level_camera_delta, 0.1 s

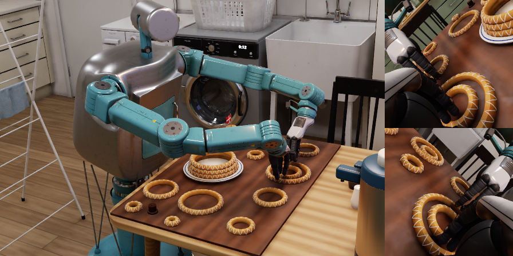R 237 828 1555, 4 100 6, 49 -7 87, 16, tips 15 31 124, 21 62 125, 4 63 125. L 305 828 1676, -4 100 -6, 51 8 86, 16, tips 15 -31 125, 21 -63 126, 4 -63 125. Base. Camera 881, -2 39 92, 100 5 0

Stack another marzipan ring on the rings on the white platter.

R499500499500500500500t499501500i500499500m500500500 L499499499500500500501t500500500i500500500m500500500 B500517500
